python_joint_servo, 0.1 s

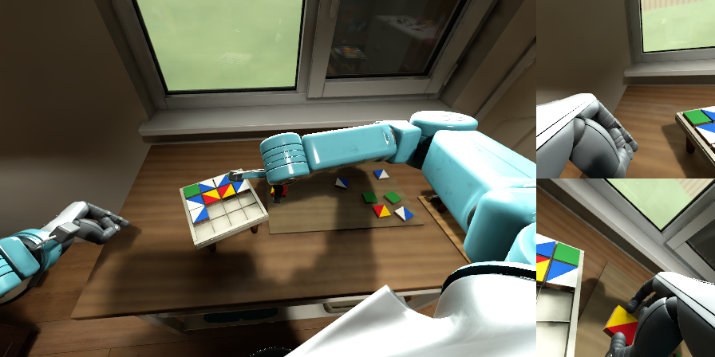R joints 77 48 -82 130 41 -109 111, 445 -227 916, -1 1 -100, 79 -61 -1, 21, tips 17 22 107, 17 70 108, 6 45 63. L joints 81 57 -89 126 30 -53 108, 503 127 938, 13 -54 -83, -98 -18 -4, 0, tips 21 -44 80, 18 -47 124, 6 -43 74. Torso joints 283. Base. Head -28 47. Camera 148 -37 1337, 60 -32 -73, -47 -88 0
right.servo_j([1.349, 0.839, -1.425, 2.264, 0.718, -1.900, 1.945])
right.gripper.move(0.021)
right.move_thumb(0.017, 0.022, 0.107)
right.move_index(0.017, 0.070, 0.108)
right.move_middle(0.006, 0.045, 0.063)
left.servo_j([1.405, 0.988, -1.561, 2.200, 0.529, -0.925, 1.891])
left.gripper.move(0.000)
left.move_thumb(0.021, -0.044, 0.080)
left.move_index(0.018, -0.047, 0.124)
left.move_middle(0.006, -0.043, 0.074)
torso.move(0.283)
base.move(0.000, 0.000, 0.000)
head.move(-0.487, 0.822)

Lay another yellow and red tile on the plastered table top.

right.servo_j([1.402, 0.703, -1.462, 2.207, 0.711, -1.827, 1.811])
right.gripper.move(0.005)
right.move_thumb(0.017, 0.027, 0.105)
right.move_index(0.018, 0.062, 0.105)
left.servo_j([1.403, 0.988, -1.562, 2.198, 0.526, -0.923, 1.891])
left.move_thumb(0.022, -0.045, 0.081)
left.move_index(0.018, -0.047, 0.125)
torso.move(0.284)
head.move(-0.490, 0.822)
